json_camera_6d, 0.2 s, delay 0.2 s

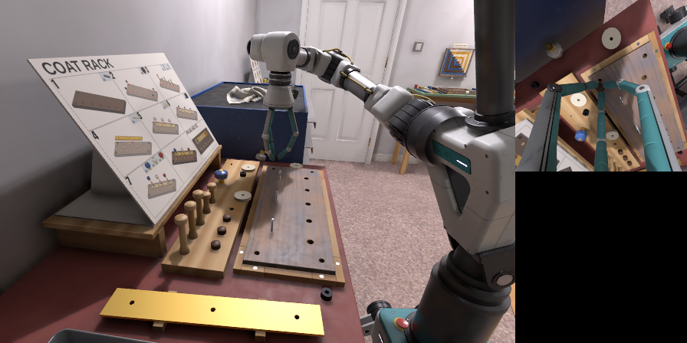R 53 -49 810, -3 91 42, 37 40 -84, 12, tips 0 -13 199, 10 6 199, -11 7 200. Base. Camera 362, 3 -91 -42
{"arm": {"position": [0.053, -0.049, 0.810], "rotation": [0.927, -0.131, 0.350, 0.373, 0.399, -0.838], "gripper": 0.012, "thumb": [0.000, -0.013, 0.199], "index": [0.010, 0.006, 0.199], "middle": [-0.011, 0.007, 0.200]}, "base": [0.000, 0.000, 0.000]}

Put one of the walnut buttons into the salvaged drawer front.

{"arm": {"position": [0.053, -0.043, 0.813], "rotation": [0.928, -0.133, 0.348, 0.372, 0.400, -0.837], "gripper": 0.000, "thumb": [0.000, -0.002, 0.195], "index": [-0.003, -0.002, 0.194], "middle": [0.003, -0.004, 0.194]}, "base": [0.000, 0.000, 0.000]}
